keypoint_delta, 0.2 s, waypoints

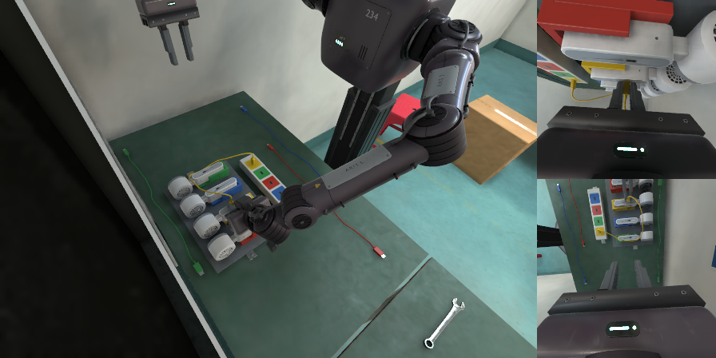R -178 332 605, 14 97 -18, -79 0 -61, 29. L -51 658 408, -47 64 61, -79 0 -61, 11. Base. Camera 734, 6 79 61, 100 -7 0

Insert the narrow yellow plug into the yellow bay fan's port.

R500500500499500500500500500 L500500501490502491512502508 B500500500
